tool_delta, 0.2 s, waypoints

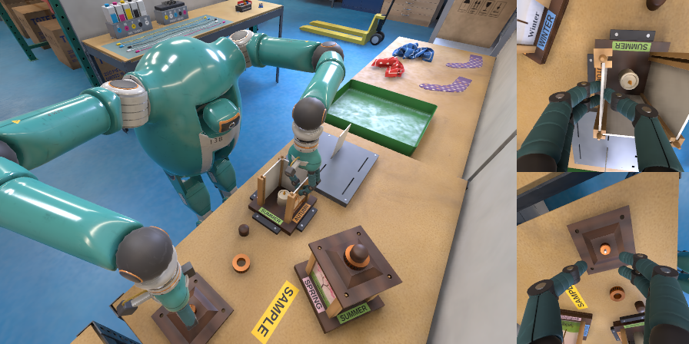R -151 560 148, 1 100 0, -59 1 81, 45, tips 0 -32 145, 12 31 147, -12 30 146. L 126 537 443, 5 100 -8, -78 9 62, 0, tips 0 8 145, 12 -7 146, -12 -7 146. Base. Camera 647, 1 73 68, 100 -1 0

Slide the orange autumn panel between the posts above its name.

R500500500500500501499t500501500i500500500m500500500 L500500499500500500506t500505500i500495500m500495500 B500499500
